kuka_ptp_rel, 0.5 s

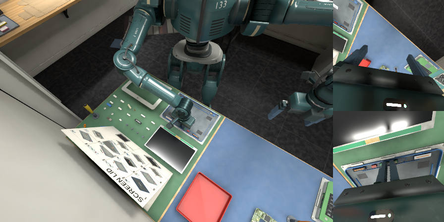R joints 76 11 -110 83 -102 67 101, 428 -5 23, 0 0 -100, -40 -92 0, 9. L joints 125 67 -122 102 -77 88 -149, 436 368 292, 0 0 -100, 0 100 0, 110. Torso joints 459. Base. Camera 755 20 802, -45 -15 -88, -23 97 -4

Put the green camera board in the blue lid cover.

R: PTP_REL {A1 1.23, A2 0.52, A3 0.66, A4 1.75, A5 0.51, A6 1.12, A7 0.71}
R: GRIP(9.4)
L: PTP_REL {A1 0.15, A2 -0.12, A3 -0.04, A4 0.26, A5 -0.27, A6 0.30, A7 0.37}
